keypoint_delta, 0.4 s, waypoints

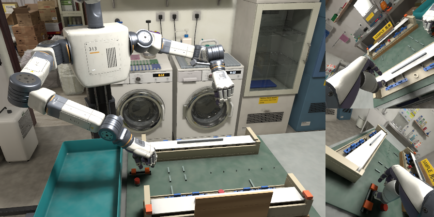R -71 660 764, 6 100 0, 100 -6 8, 17, tips 15 24 124, 15 69 126, 7 43 74, -10 40 66, -21 39 59. L 236 503 973, 6 99 -10, -15 11 98, 7, tips 15 -31 124, 15 -62 125, 6 -43 74, -10 -40 66, -22 -39 59. Camera 717, -1 47 88, 100 1 0

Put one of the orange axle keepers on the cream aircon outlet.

R500521501505500500496500500t500500500i500500500m500500501r500500499l500500501 L500500500499501504501500495t500501500i500500499m500500500r500500500l500500500
